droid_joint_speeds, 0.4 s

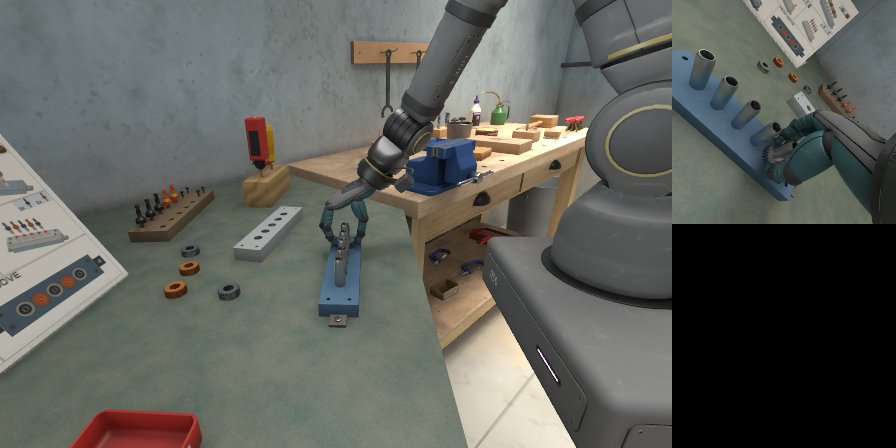R joints 41 19 1 132 91 22 -125, 394 -179 897, 0 0 -100, 100 0 0, 29, tips 13 17 104, 20 58 106, 5 59 105. Torso joints 580. Base. Camera 348 378 1167, 10 -91 -39, -99 -9 -4

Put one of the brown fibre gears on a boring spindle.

[0.00, 0.00, 0.00, 0.00, 0.00, 0.00, 0.00, 0.45, 0.000, -0.014, 0.000, 0.000, 0.022, 0.000, 0.000, 0.020, 0.000, 0.000, 0.000, 0.000, 0.000]
